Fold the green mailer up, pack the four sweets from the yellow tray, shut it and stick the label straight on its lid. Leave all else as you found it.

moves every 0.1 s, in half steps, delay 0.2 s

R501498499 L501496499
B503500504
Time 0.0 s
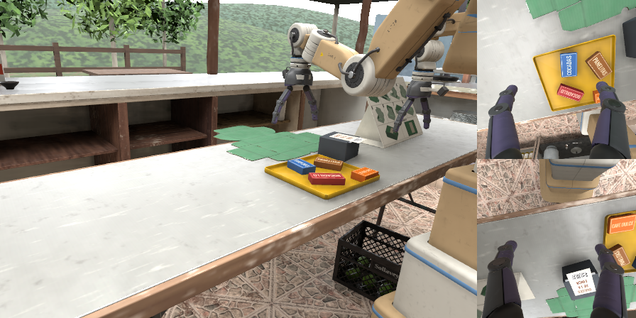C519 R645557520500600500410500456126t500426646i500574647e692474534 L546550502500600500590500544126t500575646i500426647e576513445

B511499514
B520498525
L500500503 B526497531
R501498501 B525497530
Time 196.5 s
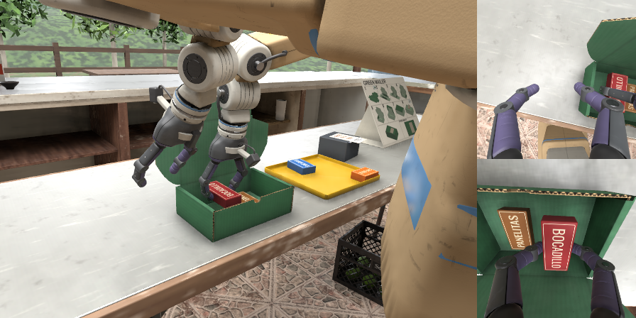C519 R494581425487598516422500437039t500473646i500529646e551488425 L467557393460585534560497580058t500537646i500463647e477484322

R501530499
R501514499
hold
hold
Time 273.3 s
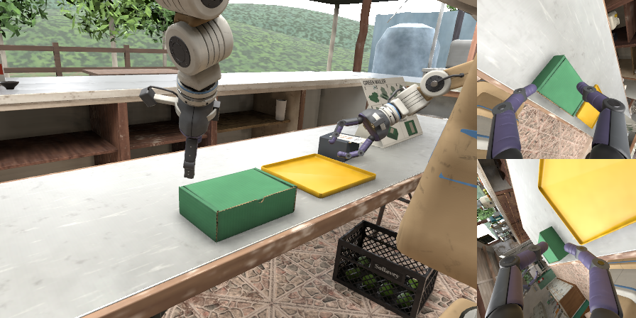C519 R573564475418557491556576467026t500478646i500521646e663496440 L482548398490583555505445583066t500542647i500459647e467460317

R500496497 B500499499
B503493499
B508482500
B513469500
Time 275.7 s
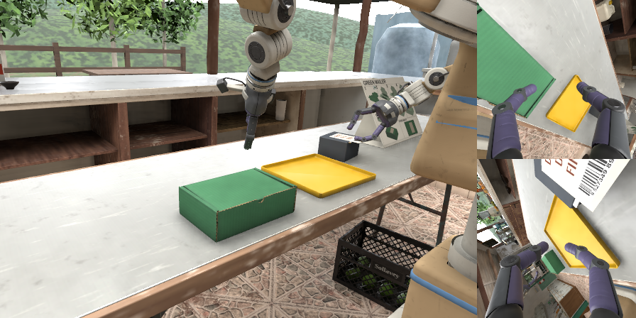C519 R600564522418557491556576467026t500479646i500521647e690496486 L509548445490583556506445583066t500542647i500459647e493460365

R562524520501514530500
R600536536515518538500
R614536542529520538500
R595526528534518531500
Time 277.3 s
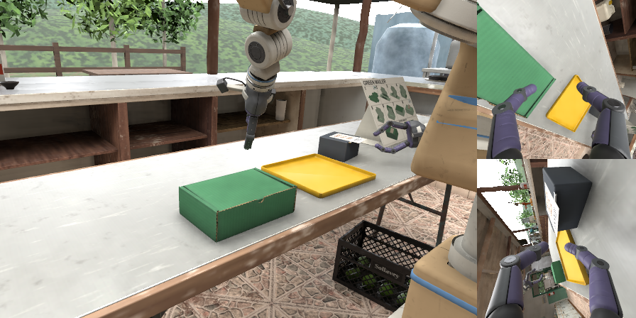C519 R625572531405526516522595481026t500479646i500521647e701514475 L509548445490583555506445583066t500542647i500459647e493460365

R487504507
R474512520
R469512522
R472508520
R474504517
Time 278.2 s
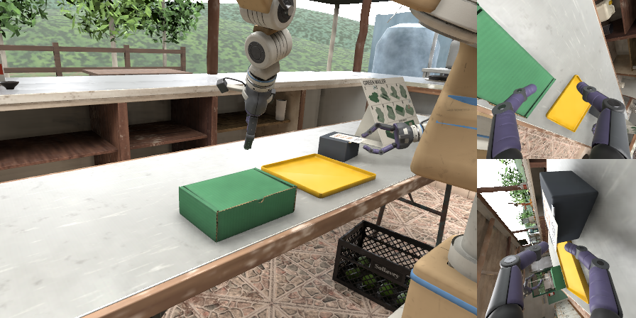C519 R617576538405525516522596481026t500479646i500521647e689520477 L509548445490583555506445583066t500542647i500459647e493460365

hold
hold
hold
Rt500505500i500495500
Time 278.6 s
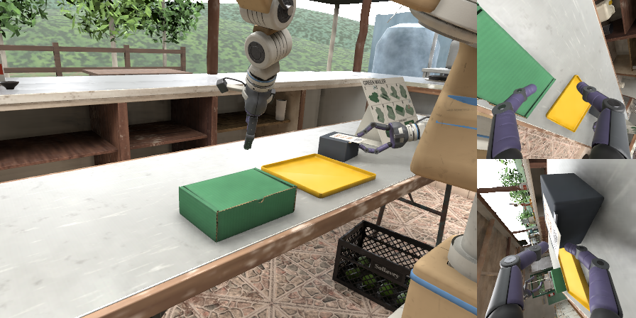C519 R614576540405526516522596481026t500479646i500521647e685521478 L509548445490583555506445583066t500542647i500459647e493460365

hold
Rt500505500i500495500
Rt500505500i500495500
Rt500505500i500495500
Rt500505500i500495500
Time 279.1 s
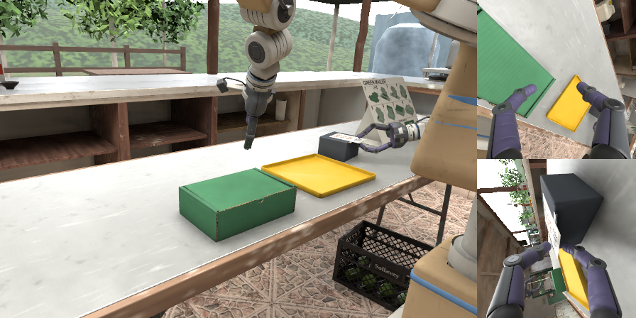C519 R614576540405526516522595481018t500483646i500517647e685521478 L509548445490583555506445583066t500542647i500459647e493460365

Rt500505500i500495500
Rt500505500i500495500
Rt500505500i500495500
Ri500495500
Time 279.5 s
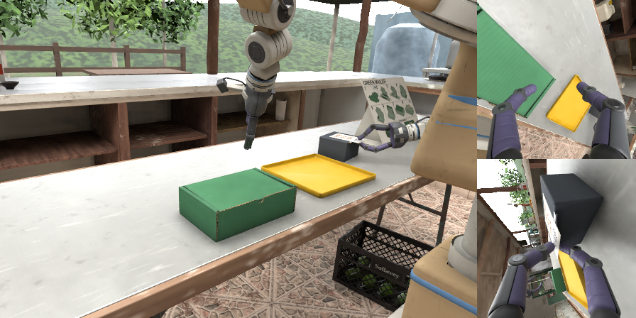C519 R614576540405526516522595481005t500490646i500511647e685521478 L509548445490583555506445583066t500542647i500459647e493460365

Rt500502499i500496498
Rt500506497i500490495
Rt500510494i500484491
Ri500485492
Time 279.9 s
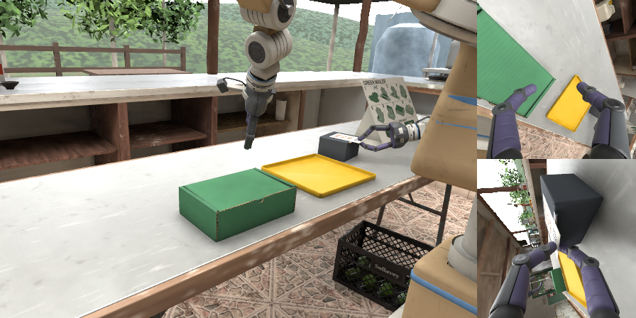C519 R615576540405526516522596481000t500493647i500508647e685521478 L509548445490583556506445583066t500542647i500459647e493460365

Rt500511495i500484493
Ri500485493
hold
hold
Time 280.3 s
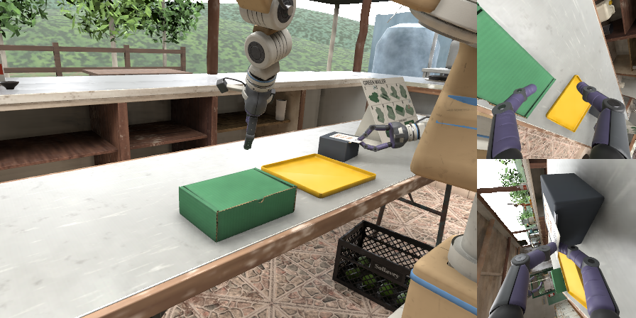C519 R614576540405526516522596481000t500494645i500507646e685521478 L509548445490583555506445583066t500542647i500459647e493460365

hold
hold
R507494490
R516490485
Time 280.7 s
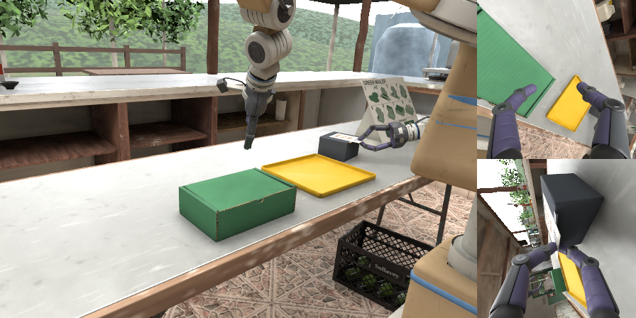C519 R614576540405526516522596481000t500494646i500507646e685521478 L509548445490583556506445583066t500542647i500459647e493460365

R524486476
R529478475
R524468476
R523458475
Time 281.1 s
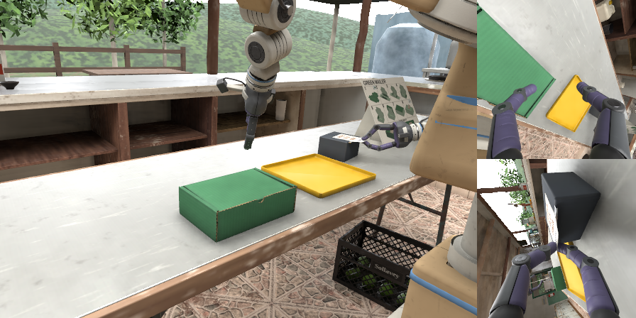C519 R618574537405526516523595481000t500494646i500506646e690519477 L509548445490583556506445583066t500542647i500459647e493460365

R526440472
R529432472
R521450479
R507478490
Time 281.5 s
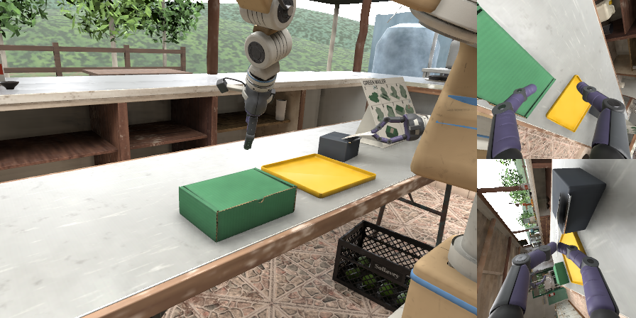C519 R623565533405526517523595480000t500494646i500506646e702509476 L509548445490583555506445583066t500542647i500459647e493460364

hold
hold
hold
hold
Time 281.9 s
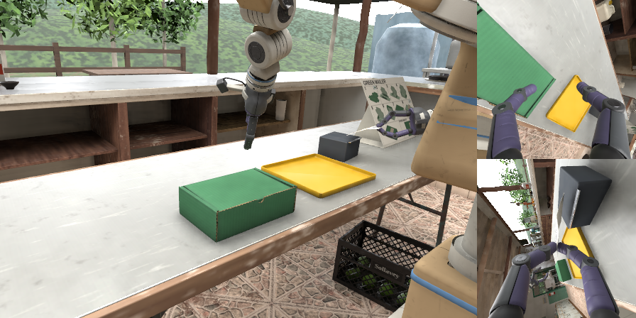C519 R625561531405526516523595481000t500494646i500506646e707504475 L509548445490583555506445583066t500542647i500459647e493460364

R472496483504500501500
R441496468507502504500
R413494451508502506500
R400492441508504503500
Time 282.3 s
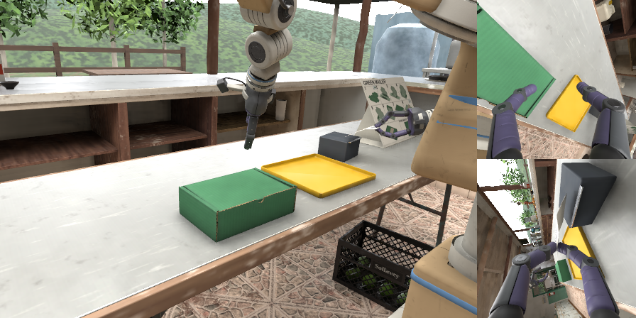C519 R621561529405525517522596482000t500494646i500506646e706504475 L509548445490583555506445583066t500542647i500459647e493460364

R393490434506504503500
R393490431503506503500
R395488430
R395486427500504500500i500487494e452528514
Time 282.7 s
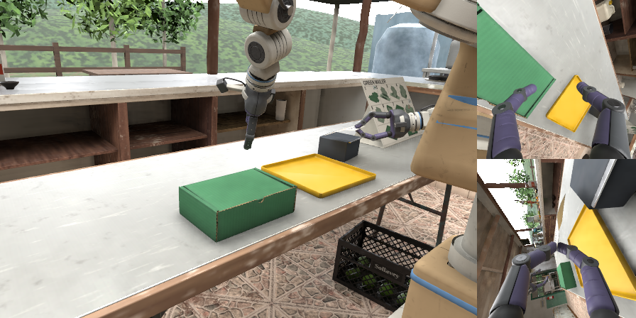C519 R600560518404521520518597486000t500494646i500506646e703507476 L509548445490583555506445583066t500542647i500459647e493460364

R397484424499504499500e445528515
R405484426499502496500
R426486439
R447486454500500497500
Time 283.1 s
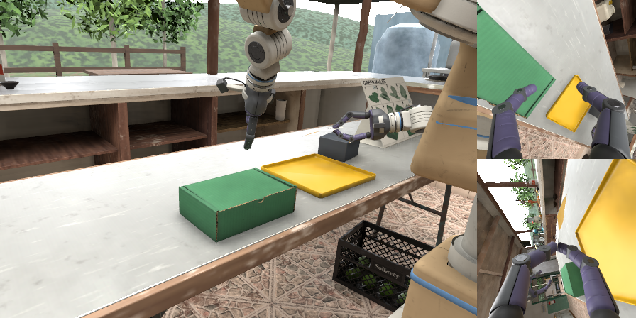C519 R577558503405521523518597485000t500494646i500506646e693513479 L509548445490583555506445583066t500542647i500459647e493460365

R473492476
hold
hold
hold
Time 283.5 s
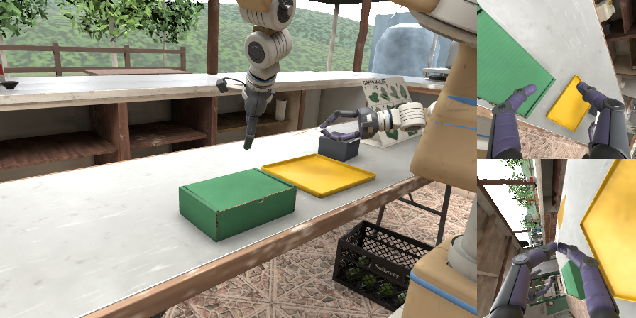C519 R568556496406523523520597485000t500494646i500506646e686517480 L509548445490583556506445583066t500542647i500459647e493460365

hold
hold
R501498499
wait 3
B499503500
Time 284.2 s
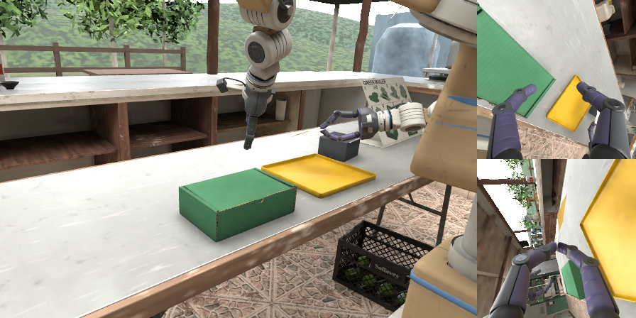C519 R568556496405523523520597485000t500494646i500506646e686517480 L509548445490583556506445583066t500542647i500459647e493460365

B497513500
R499496496500500500500 B494527500
B491540501
B489549501
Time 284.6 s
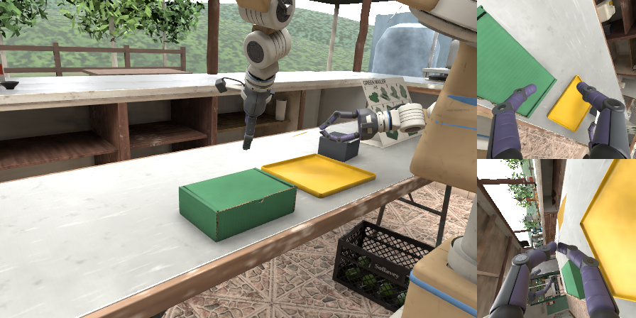C519 R566557494405523523520597485000t500494646i500506646e685517478 L507548443490583555506445583066t500542647i500459647e492460363

B488557501
B487559501
R503498500 B487557501
B488552501
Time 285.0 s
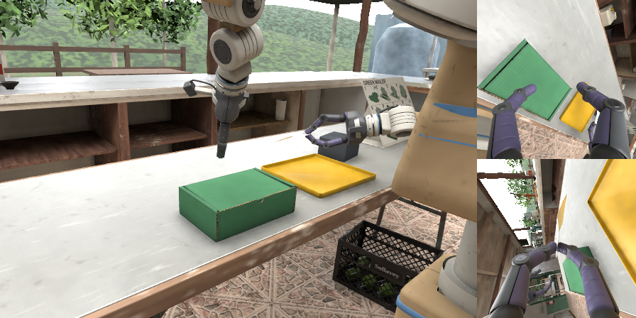C519 R551556476405523523520597485000t500494646i500506646e671517463 L492548425490583556505445583066t500542647i500459647e479460347

B490544501
B493532501
B496517501
hold
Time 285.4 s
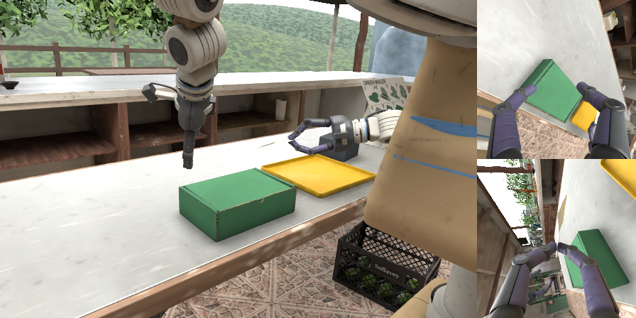C519 R538556459405523523520597485000t500494646i500506646e658517446 L479548408490582556505444583066t500542647i500459647e465460330

hold
hold
hold
hold
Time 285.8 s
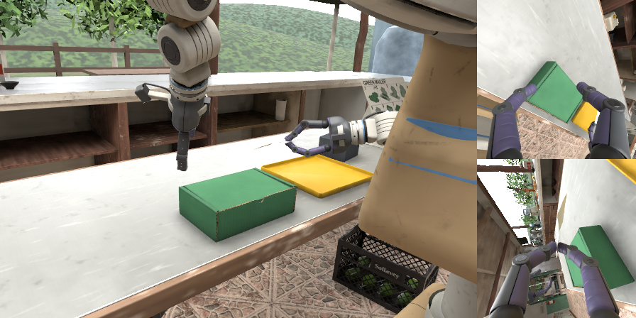C519 R537557458405523523520597485000t500494646i500506646e655517442 L478548407490583555505445583066t500542647i500459647e463460326

hold
hold
R497496494
R476492476499502499500t500511494i500488494
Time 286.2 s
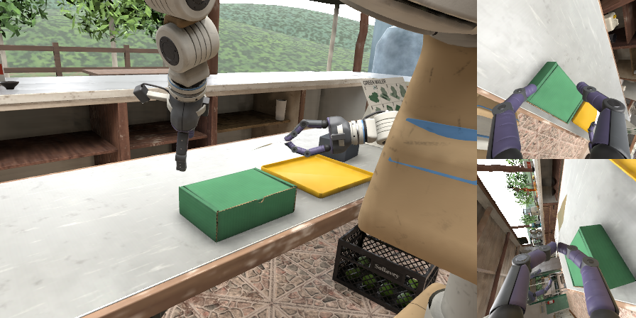C519 R536556458405523523520597485000t500494646i500506646e655517442 L478548406490583555505445583066t500542647i500459647e463460326

R452490451496504499500
R431488424496506496500
R422488403494508494500
R423492388494512494500
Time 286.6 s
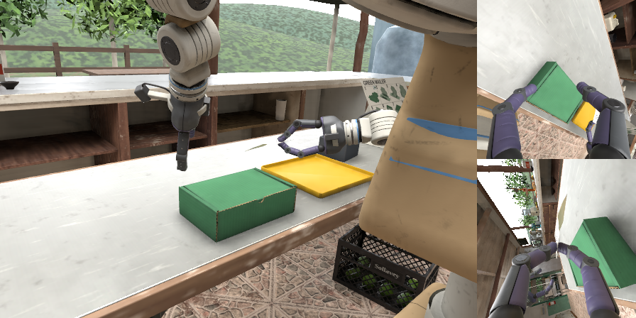C519 R531556453406524523520596483000t500495645i500506646e650520442 L478548406490583555505445583066t500542647i500459647e463460326

R433498386493514496500e399564451
R454502405494512497500
R472504432494508500500
R489502463
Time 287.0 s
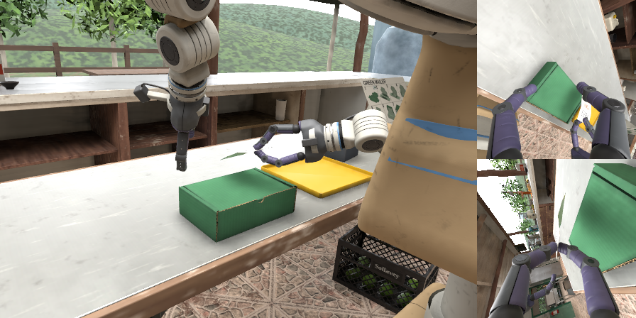C519 R515555432409528529522595477000t500495645i500507646e632532436 L478548406490583555505445583066t500542647i500459647e463460326

R499498487
R503498497500502500500
hold
hold
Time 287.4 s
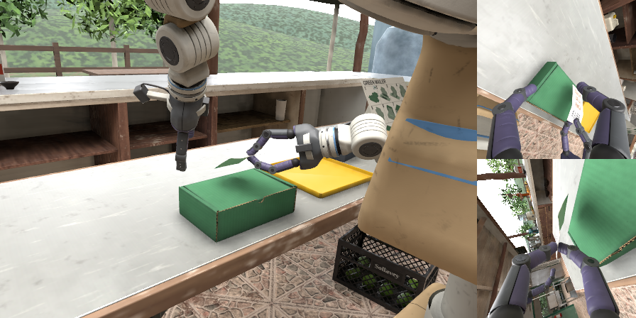C519 R511556423410529532522594474000t500495645i500507646e625537430 L478548406490583555505445583066t500542647i500459647e463460326

R501514499496500499500 L517508526496518504500t500495500i500505500
R501532499493500496500 L531520557493536510500
R504538499493500493500 L547530585493552513500t500495500i500505500
R506536497494500494500 L561534602494566511500t500495500i500505500
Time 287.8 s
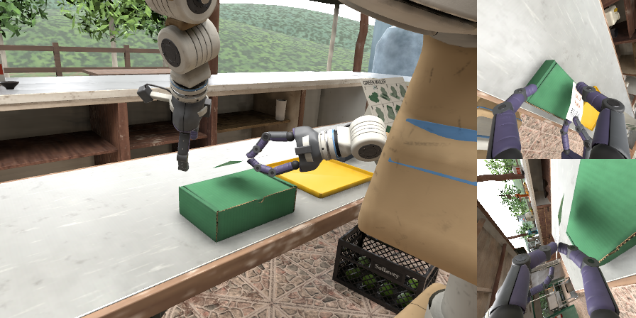C519 R511558423410531532522593472000t500495645i500507646e624537429 L480549410493584555513447584062t500539647i500461647e463461328

R506530497493500496500 L568538607498574510500t500495500i500505500
R506526494493500496500 L568538598504570507500t500494500i500505500
R504522493496500496500 L554546573507554504500t500494500i500505500
R504520493497500497500 L534552543508534500500t500494500i500505500
